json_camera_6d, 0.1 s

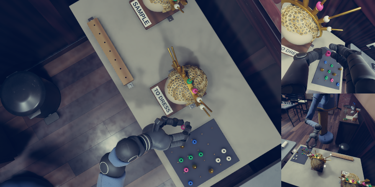R 155 120 1305, 76 -24 61, 62 57 -54, 8, tips 0 -16 176, 15 11 176, -15 18 178. Base. Camera 1520, -1 -9 -100
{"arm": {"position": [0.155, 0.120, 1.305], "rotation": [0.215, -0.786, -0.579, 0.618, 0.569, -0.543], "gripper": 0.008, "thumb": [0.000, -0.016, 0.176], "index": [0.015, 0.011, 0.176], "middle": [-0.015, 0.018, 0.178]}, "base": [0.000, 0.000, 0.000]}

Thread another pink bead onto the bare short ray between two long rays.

{"arm": {"position": [0.142, 0.088, 1.289], "rotation": [0.223, -0.798, -0.560, 0.604, 0.564, -0.563], "gripper": 0.000, "thumb": [0.000, -0.010, 0.174], "index": [0.015, 0.011, 0.176], "middle": [-0.015, 0.009, 0.175]}, "base": [0.000, 0.000, 0.000]}
